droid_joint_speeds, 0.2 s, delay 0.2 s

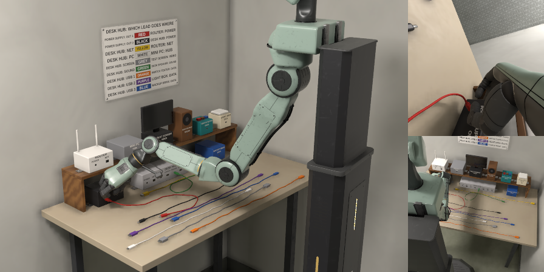R joints -7 23 79 33 -63 -92, 741 180 835, 57 -5 -82, 12 99 2, 4, tips 22 40 129, 24 73 131, 8 52 90, -14 48 79. Torso joints 644. Base. Camera -765 1601 1760, 56 -76 -32, -80 -59 0

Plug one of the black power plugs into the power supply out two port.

[0.00, -0.27, 0.55, -0.12, -0.19, 0.24, 0.95, -0.001, -0.009, 0.002, -0.001, 0.006, -0.001, 0.000, 0.000, 0.000, 0.000, 0.000, 0.000, 0.000, 0.000, 0.000, 0.00]
